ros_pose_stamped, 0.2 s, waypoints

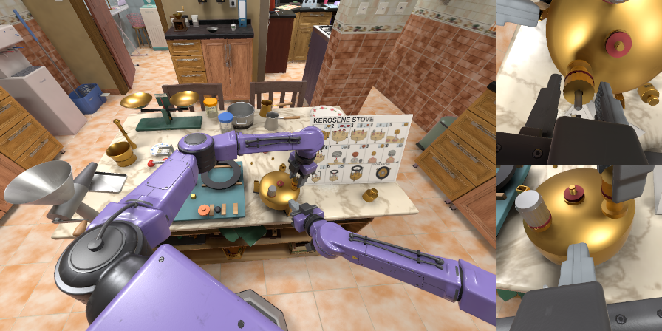R 489 70 94, 55 66 -51, 77 -64 1, 0. L 578 93 131, 1 0 -100, 53 85 0, 40. Base. Head 31 49. Camera 114 39 702, 56 34 -75, 51 -86 0
right_pose: {position: {x: 0.4887, y: 0.0698, z: 0.0940}, orientation: {x: -0.787, y: -0.371, z: -0.448, w: 0.205}}
right_gripper: {position: 0.0000}
left_pose: {position: {x: 0.5775, y: 0.0935, z: 0.1305}, orientation: {x: 0.277, y: 0.961, z: 0.001, w: 0.005}}
left_gripper: {position: 0.0398}
base: {forward: 0.0000, left: 0.0000, turn_left: 0.000}
head: {pan: 0.541, tilt: 0.855}

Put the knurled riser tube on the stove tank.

right_pose: {position: {x: 0.4894, y: 0.0696, z: 0.0840}, orientation: {x: -0.793, y: -0.372, z: -0.438, w: 0.202}}
left_pose: {position: {x: 0.5768, y: 0.0951, z: 0.1614}, orientation: {x: 0.277, y: 0.961, z: 0.000, w: -0.001}}
head: {pan: 0.539, tilt: 0.855}
